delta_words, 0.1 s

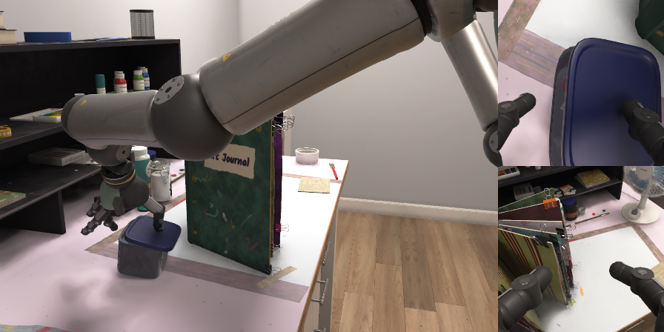R 197 53 1098, -70 44 57, 63 -1 78, 50, tips 0 -35 145, 23 102 129, 0 33 146, -23 102 129. L -237 388 903, 2 86 51, 100 -1 -3, 77, tips 0 46 147, 23 -100 132, 0 -49 149, -23 -99 132. Camera 1246, 0 28 96, 100 0 0

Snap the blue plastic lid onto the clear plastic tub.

R left 1 tipaway 0t500500500i500500500m500500500r500500500 L right 3 up 6 near 1 tipaway 0 open 49t500533495i500497498m500476498r500496496
